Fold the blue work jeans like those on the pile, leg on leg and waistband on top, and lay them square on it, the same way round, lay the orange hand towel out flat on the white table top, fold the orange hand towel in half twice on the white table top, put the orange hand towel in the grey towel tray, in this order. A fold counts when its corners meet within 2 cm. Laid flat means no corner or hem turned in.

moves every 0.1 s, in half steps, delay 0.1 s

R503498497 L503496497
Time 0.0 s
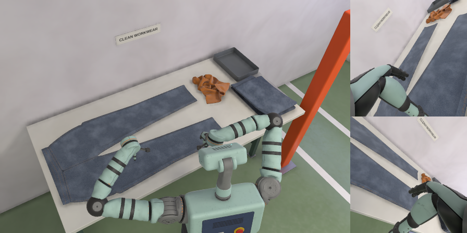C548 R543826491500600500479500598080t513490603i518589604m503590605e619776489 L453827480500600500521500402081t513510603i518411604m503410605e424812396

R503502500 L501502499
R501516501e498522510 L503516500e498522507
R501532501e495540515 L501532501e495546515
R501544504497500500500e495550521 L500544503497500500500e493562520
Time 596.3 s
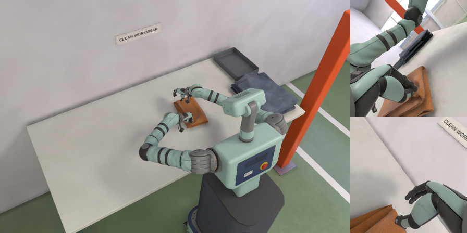C548 R509872622480597517425474562039t513513605i518565606m503566606e604842573 L529876573528593525431537438000t511461602i520460605m503457606e470836483

R502504493500496500500 L501502499
R502506493500496500500 L501506499
R502508493500494500500 L504508499
R500512492500492500500 L504508499t500499500i500502499m500503499
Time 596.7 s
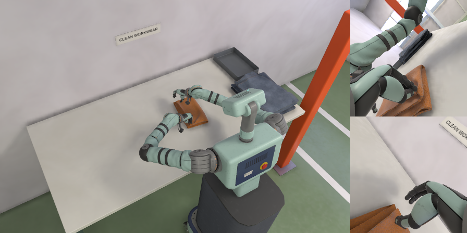C548 R509874621480597516424475559039t513513605i518565606m503566606e605843573 L529877573528593525431537438000t510461602i520460605m503457606e470837483

R500512494500494500500 L501510499t501492498i499506498m500505498
R502512496500496500500 L501510499t502485495i497510495m501508496
R502510496 L501508499t503483494i498509496
R500510497499498501500 L500508500m502508496
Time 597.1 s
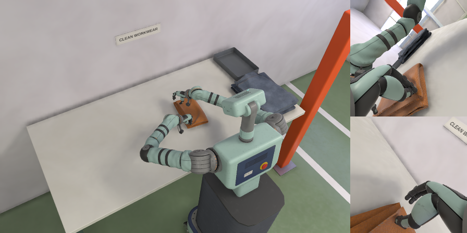C548 R508878620480597515421475556039t513513605i518565606m503566606e605843573 L529880573528593525431537438000t509459602i517463604m501459606e471839483

R501506499 L500506500i502510496
R501502499500498500500 L501502499t506484493
R501500499
Lt507483494i501510495
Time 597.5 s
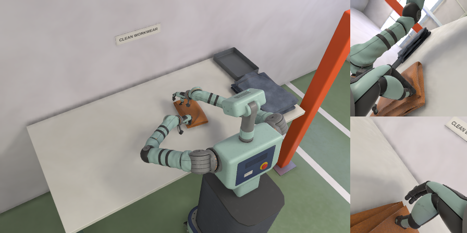C548 R508880620479597514420475555039t513513605i518565606m503566606e604844572 L529882573528593525431537438000t507459603i515463604m501457607e472840483

hold
L503498500
Lm503509495
Li498511494m503510495
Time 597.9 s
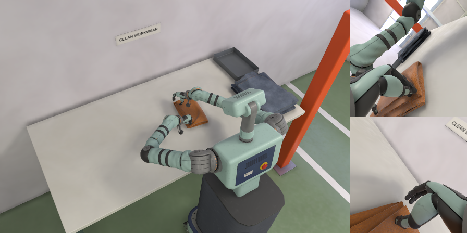C548 R508880620479597514420475555039t513513605i518565606m503566606e604844572 L529882573528593525431537438000t510457603i517463604m502458606e472840483

Lt505484493
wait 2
R503498497 L503500497t504484493
L503502497
hold
R501498499
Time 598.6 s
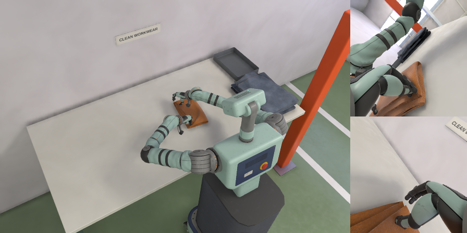C548 R508880620479597514420475555039t513513604i518565606m503566606e604844572 L529882573528593525431537438000t511457603i518463603m502459606e472840483

R501498501
R501498501 Lm503510495
R500498503
R498498504
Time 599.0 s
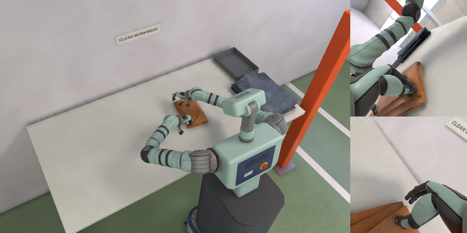C548 R508880620479597514420475555040t513513605i518565606m503566606e604844572 L529882573528593525431537438000t511457603i518463603m501459606e472840483

R498498504
R498496504
R498496504t499502500
R498498504
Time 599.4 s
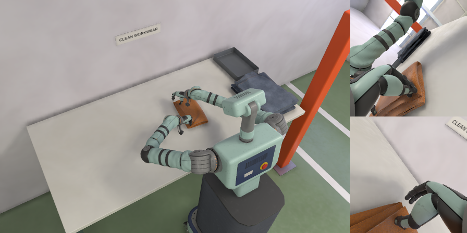C548 R507880621479597514420475555040t513512605i518565606m503566606e602842572 L529882573528593525431537438000t511457603i518463603m501459606e472840483

R501498504 L501498499
R500496503
hold
R501498499t499502500
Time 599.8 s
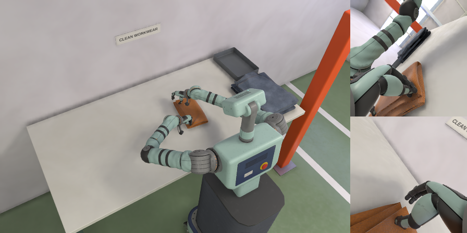C548 R506880623479597514420475555040t513512605i518565606m503566606e601841572 L529882573528593525431537438000t511457603i518463603m501459606e472840483

R501498499501500501500
hold
Rt499503500
hold
R503492497t500503499 L501494499
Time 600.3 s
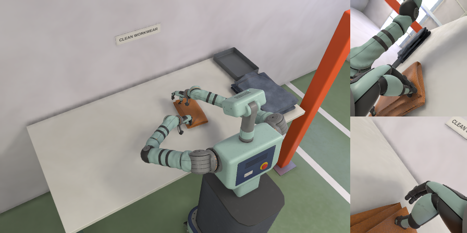C548 R506880623479597515421474555040t512513605i518565606m503566606e601841572 L529882573528593525431537438000t511457603i518463603m501459606e472840483

R503486497 L501488499e497490506
R503482500 L501482499
R503476500t500500499i500501500m500501500 L500476497i497510495
R503472497500504500500t500498501 L499472496500494503500t504490496i498506497m502506496
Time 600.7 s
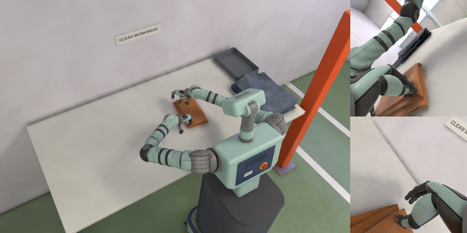C548 R506878623479597515421474555037t513515604i518565606m503566606e601841572 L529880573528593525431537438000t511457603i518464603m502460606e471838483

R504472496500510500500t500496501i500502500m500502500 L497470494500490503500t503498500i499501500m502503498
R506474497500512500500 L493472493499488501500t502509501i500493501m502495499
R506476500500512500500t500497500i500502500 L489472491499486501500t503506501i500497501m501499499
R507476502500512500500i500502500m500501500 L484474488499486501500t502510501i500493500m501495499
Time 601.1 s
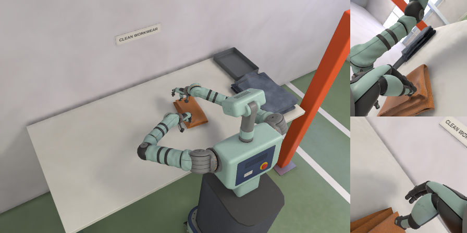C548 R507872623480597516425474561042t512512605i518567606m503567606e602840573 L527874572524593526436536432000t511458603i518460605m503457606e468832482

R508478500500512500500t500498500i500502500m500502500 L482476486499488501500t502507501i500496500m500500499
R508482500500512500500 L482478486499488501500t502513501i501494500m500494500
R510486502500510500500t500498500i500502500 L485482487499490501500t501510502i501493502m500497500
R508490500501506501500 L488488490500492500500t501513502i502489503m500494501
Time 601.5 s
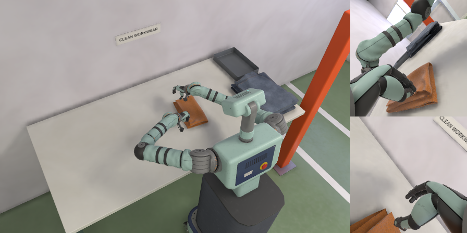C548 R508868624482597518431475567046t512510605i518569606m503569606e602840573 L522870569521594527443534426000t510461602i518460603m503454605e465826478

R506494500500504500500 L490492492
R506496500 L496494496499498501500i500496500
Lt501502501i499499500
hold
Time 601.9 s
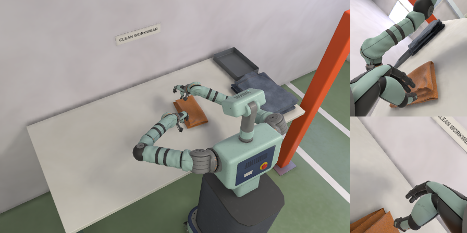C548 R509868624482597518432475569048t512509605i518570606m503569606e602840573 L520868568520594527445534424009t511472604i519450606m503450606e464825475

Lt501500501i499500500
Lt501499500m501500499
hold
L504498499
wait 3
B498501500
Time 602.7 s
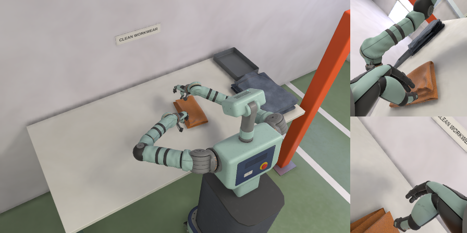C548 R509868624482597518432475569048t512509605i518570606m503569606e602840573 L521869568520594527445534424009t512471604i518450606m504450605e464825475

B490505500
B479510500
B468514500
B459518500
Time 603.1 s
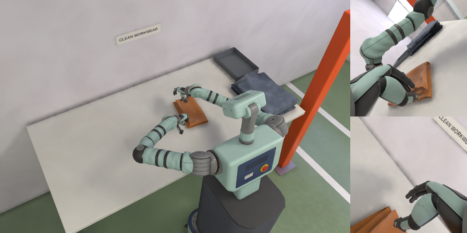C548 R510869618482597517432475569048t512509604i518570606m503569606e603840568 L521869562520594527445533423009t512471604i518450606m504450605e464825470

B452521500
B446524501
B444525501
B443525500
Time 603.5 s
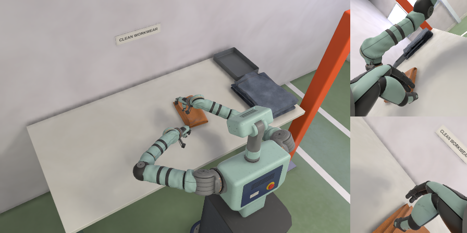C548 R512868593482597518432475569048t512509605i518570606m503569606e605840545 L524868536520594527445534424009t512471604i518450606m504450605e467825447

B445525500
R503498500 B448523501
B454520501
B463517500
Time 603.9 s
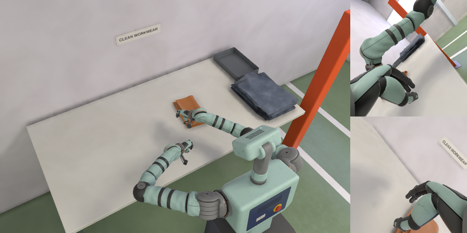C548 R515867566482597518432475569048t512509605i518570606m503569606e607840519 L526868510520594528445534424009t512471604i518450606m504450605e470825421

B473512500
B483507500
hold
hold
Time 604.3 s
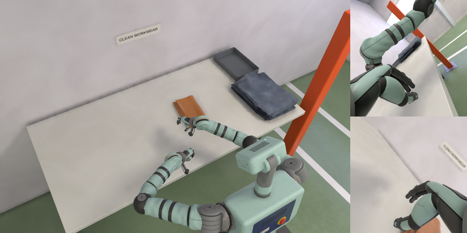C548 R516867555482597518432475569048t512509605i518570606m503569606e609839505 L528868499520594528445534424009t512471604i518450606m504450605e472825407

hold
L503496497
hold
hold
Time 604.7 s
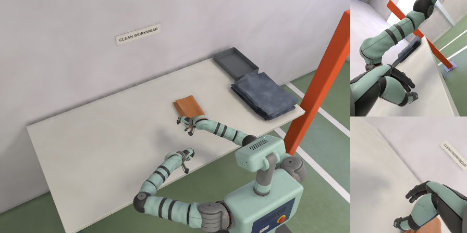C548 R516868556482597518432475569048t512509604i518570606m503569606e609840505 L528869500520594527445534423009t512471604i518450606m504450605e471825407

hold
R503498500
hold
hold
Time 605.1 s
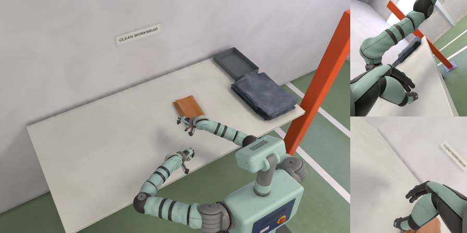C548 R516868555482597518432475569048t512509605i518570606m503569606e609840505 L528869499520594527445534423009t512471604i518450606m504450605e471825407

R513496505500502500500m500501500 L497494494500498500500t500501500
R523496514499506499500t500499500i500501500 L490490492501494499500i500499500m500499500
R533496521497510497500 L484486488504490499500
R543498529497514497500t500498500i500501500m500502500 L477484486504488499500t500502500i500498500m500498500
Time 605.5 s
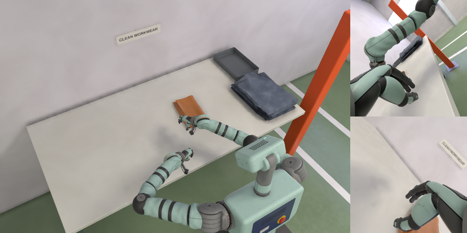C548 R519868558484597518434476571049t512508605i518570606m503570606e610840505 L526868499519594529448535422010t512472604i518449606m504449605e471824405

R548498535496516498500 L468482483504486499500
R551498538496518498500i500502500m500502500 L463480480503484497500t500503500i500497500m500498500
R548500535496520496500 L459478478504482496500m500498500
R542502532496520496500t500498500m500502500 L457480477506482497500t500503500i500498500m500498500
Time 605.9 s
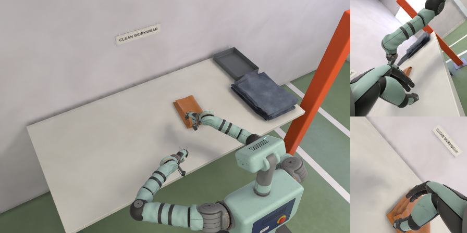C548 R529868566488598516443479580052t512507605i518572606m503572605e614840507 L518864495517592534458538418015t512474604i518447606m504447605e469822397

R537502529496518496500 L454482477506482497500i500498500m500498500
R533504527494514497500i500501500 L453482478506482497500t501503500i500498500m500497500
R530508524494512497500 L452482476507482499500
R527514521494512497500t501499500i500502500m501501500 L449482476507482499500t500502500i500498500m500498500
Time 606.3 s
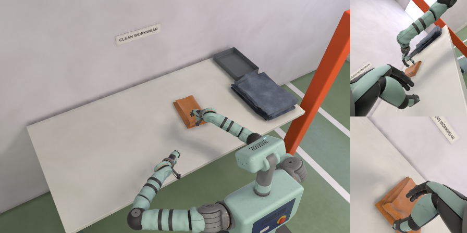C548 R537870573492599514453484587055t512506605i518573606m503573605e615839508 L506860490514590540471543415020t513477604i518445606m504444605e467820386

R522518518496514498500 L447484475507482499500
R518522514496512498500 L447484475507482499500t500502500i500498500m500498500
R512524508497508497500t500499500 L456486475507484499500
R507524502497506497500 L464488478504484499500i500498500
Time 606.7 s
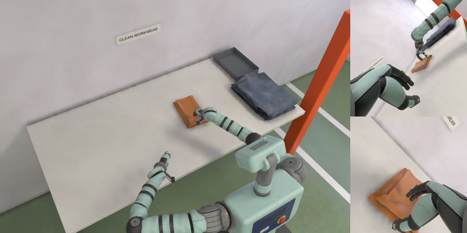C548 R541875577495599510461489592057t513505605i518574606m504574605e614838508 L494857485509588547483548414024t513479604i518443606m504442605e468817375

R504524499 L474488483503486500500
R503520497497500500500 L484490488503492500500
R504510499 L493494493503496500500
hold
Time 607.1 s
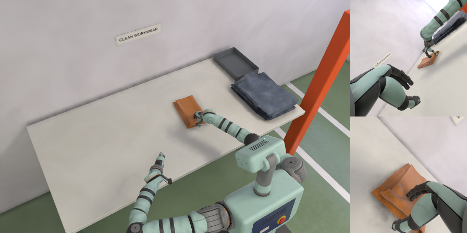C548 R541881577497600508463491592057t513504605i518575606m504574605e612838507 L488855481506587550491550414026t513480604i518441606m504441605e469817369

hold
R503498497
hold
R503500497
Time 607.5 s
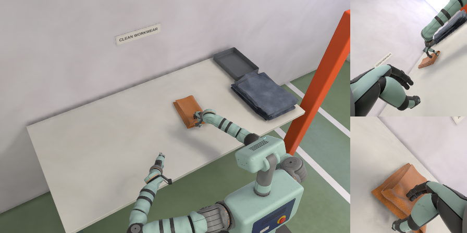C548 R541881577497600508463491592057t513504605i518575606m504574605e612838507 L488855481505586550491550414026t513480604i518441606m504441605e469818368

R503502497
R504502499
R504502499
R503502497
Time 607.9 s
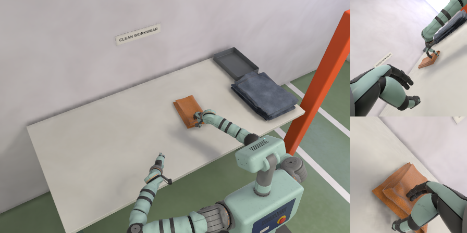C548 R541882577497600508463491592057t513504605i518575606m504574605e611838507 L488855481505586550491550414026t513480604i518441606m504441605e469818368

R503502497m499501500
R503502497
R503502497
hold
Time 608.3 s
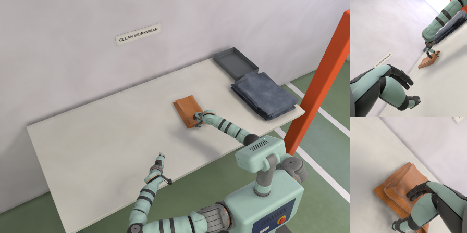C548 R541883577497600508463491592057t513504605i518575606m503574605e611838507 L488855481505586550491550414026t513480604i518441606m504441605e469818368

Ri500500499
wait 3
R506498495i500499500
R508498490m500501500
R509498486i500499501
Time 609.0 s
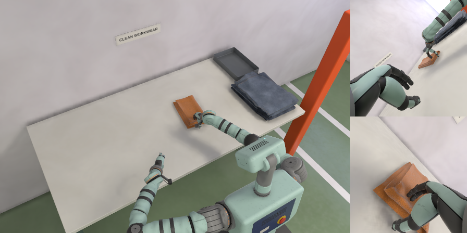C548 R541883577497600509463491592058t513504605i518575605m503575605e612839507 L488855481505586550491550414026t513480604i518441606m504441605e469818368

R511498482
R511500479i500498501m500499500
R511498476e518512502
R513498475m501498500
